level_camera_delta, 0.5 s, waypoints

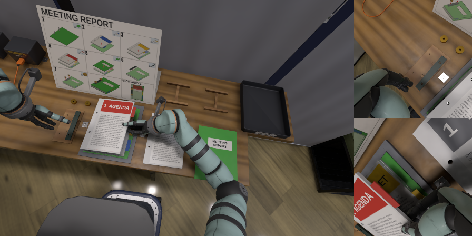R -118 614 244, -99 8 12, 7 99 -9, 0, tips 12 35 104, 18 45 105, 3 48 104. L -303 529 207, 64 77 -9, 76 -64 -11, 81, tips 13 10 103, 18 -89 104, 3 -90 105. Base. Camera 679, 11 90 42, 99 -12 0

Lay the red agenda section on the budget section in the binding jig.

R499507500500500500500t506530483i498477487m501491495 L500500500t500500500i500500500m500500500
